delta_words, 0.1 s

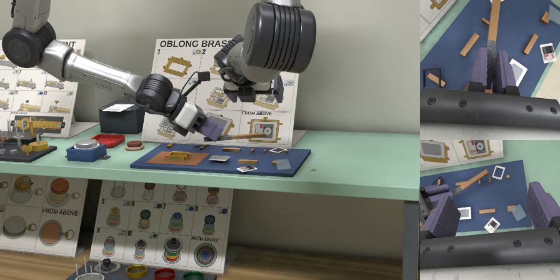R 90 299 1545, 26 58 78, 95 0 -31, 94. L -8 409 1647, 80 59 9, 12 -1 -99, 12. Base. Camera 1331, -1 25 97, 100 5 0

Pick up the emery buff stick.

R right 0 L right 19 near 2 cw 10 close 12 B500500500
